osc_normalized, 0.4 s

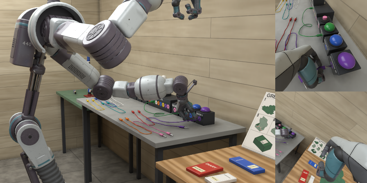R 453 -526 591, 0 0 -100, 100 0 0, 10, tips 24 37 133, 26 80 135, 9 54 93. L 825 -76 29, 43 -37 -82, 4 -90 43, 0, tips 24 -44 133, 27 -72 135, 9 -56 78. Base. Camera -356 -1677 553, 45 88 -17, 89 -46 -1

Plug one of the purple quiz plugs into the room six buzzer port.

[0.000, 0.000, 0.000, 0.000, 0.000, 0.000, 0.84, 0.000, 0.000, 0.000, 0.000, 0.000, 0.000, 0.000, 0.000, 0.000, -0.006, 0.003, 0.000, 0.000, -0.016, 0.007, 1.00, 0.000, 0.000, 0.000, 0.000, 0.000, 0.000, 0.000, 0.000, 0.000, 0.000, 0.000, 0.000]
